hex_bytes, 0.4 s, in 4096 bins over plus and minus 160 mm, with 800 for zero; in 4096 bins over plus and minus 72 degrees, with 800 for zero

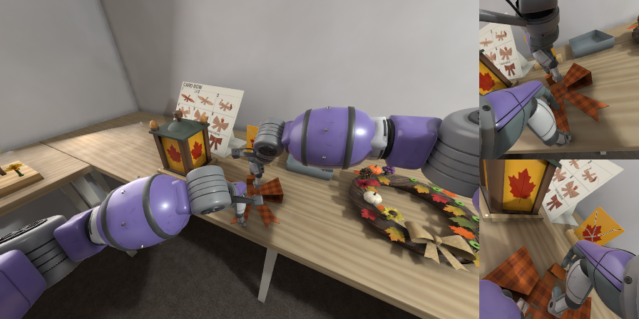R 48 364 413, 1 100 -8, -10 8 99, 27, tips 16 17 107, 16 75 107, 6 44 75, -10 40 66. L 13 388 298, 21 98 -3, -11 0 -99, 33, tips 15 -14 124, 15 -80 125, 6 -44 74, -10 -40 66. Base. Camera 404, 0 56 83, 100 0 0

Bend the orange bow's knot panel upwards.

7FC8247D17D7800800B438008008007FB821808800800800800800800800800800800800800AF8800800800800800800800800800800800800800800800
